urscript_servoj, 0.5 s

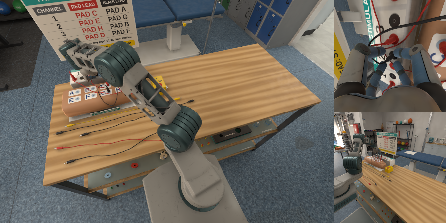R joints -10 -30 44 69 26 39 -116, 751 308 946, 53 0 -85, -59 71 -38, 33, tips 0 -28 158, 24 0 157, 0 24 157, -26 0 157. Torso joints 566. Base. Head -18 56. Camera 7 141 1526, 53 -17 -83, -31 -95 0
servoj([-0.1699, -0.5236, 0.7656, 1.2013, 0.4539, 0.6765, -2.0317])
rq_move(202)
set_thumb([0.000, -0.028, 0.158])
set_index([0.024, 0.000, 0.157])
set_middle([0.000, 0.024, 0.157])
set_ring([-0.026, 0.000, 0.157])
set_torso([0.566])
set_base([0.000, 0.000, 0.0000])
set_head([-0.3161, 0.9745])

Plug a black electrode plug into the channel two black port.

servoj([-0.1699, -0.5289, 0.7497, 1.2131, 0.4588, 0.6855, -2.0333])
rq_move(199)
set_thumb([0.000, -0.026, 0.158])
set_index([0.026, 0.000, 0.158])
set_middle([0.000, 0.027, 0.158])
set_ring([-0.026, 0.000, 0.158])
set_base([0.000, 0.000, -0.0001])
set_head([-0.3143, 0.9741])
